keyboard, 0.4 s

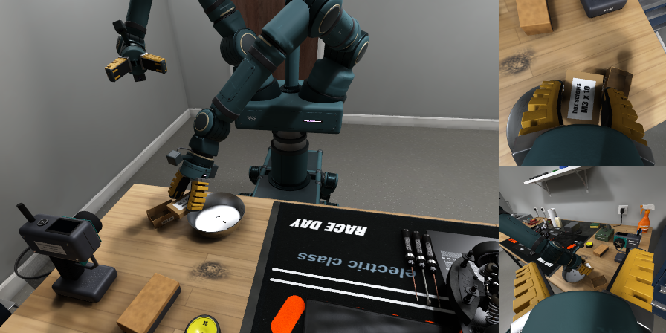R -297 180 723, 37 15 -91, -93 0 -38, 87. L -189 443 522, -41 80 -43, -72 0 70, 52. Camera 525, -4 56 83, 100 6 0

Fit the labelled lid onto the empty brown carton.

L> a39 f12 w45 e8 x4
